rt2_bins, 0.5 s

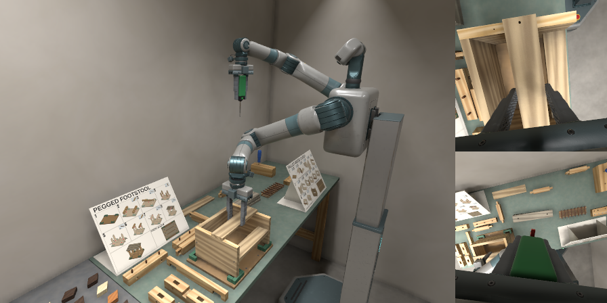R 574 153 675, 0 0 -100, -36 -93 0, 42. L 346 506 188, 0 0 -100, -100 0 0, 57. Base. Camera -213 1335 823, 56 -77 -31, -80 -59 1

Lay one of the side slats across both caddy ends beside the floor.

0 128 128 128 128 128 128 192 128 128 128 128 129 128 94 128 128 128
